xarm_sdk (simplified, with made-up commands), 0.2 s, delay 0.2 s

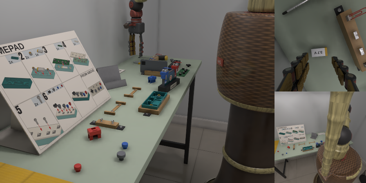R 500 -574 71, -1 1 -100, -69 72 1, 57. Base. Camera 587 939 382, -6 -94 -35, -100 6 0
arm.set_servo_cartesian([500.0, -574.2, 70.8, 179.2, 0.0, -136.2])
arm.set_gripper_position(365)
base.move(0.0, 0.0, 0.0)

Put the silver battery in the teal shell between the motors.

arm.set_servo_cartesian([499.8, -576.6, 52.8, 179.6, -0.1, -139.5])
base.move(-0.1, -0.2, 0.0)
